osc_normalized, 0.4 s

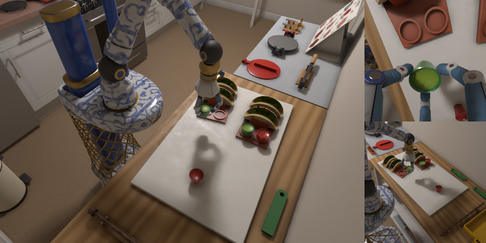R 427 105 122, 0 0 -100, 80 -60 0, 45, tips 0 -31 146, 26 15 146, -26 15 146. Base. Camera 715 -507 785, -36 56 -74, 84 55 1

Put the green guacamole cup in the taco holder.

[-0.137, 0.381, -0.029, 0.000, 0.000, 0.000, 0.57, 0.000, 0.000, 0.000, 0.000, 0.000, 0.000, 0.000, 0.000, 0.000, 0.000, 0.000, 0.000]
